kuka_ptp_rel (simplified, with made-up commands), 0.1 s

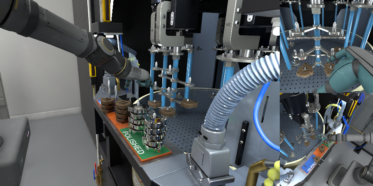R joints 82 45 87 119 96 -17 -83, 549 9 1004, 30 61 -73, 90 -44 1, 55, tips 12 -7 104, 13 86 105, 6 36 62. Torso joints 524. Base. Camera 283 -549 1163, 41 86 -29, 90 -43 1

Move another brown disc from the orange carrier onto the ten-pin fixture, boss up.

PTP_REL {A1 2.34, A2 -1.49, A3 3.68, A4 3.26, A5 -0.95, A6 0.54, A7 2.97}
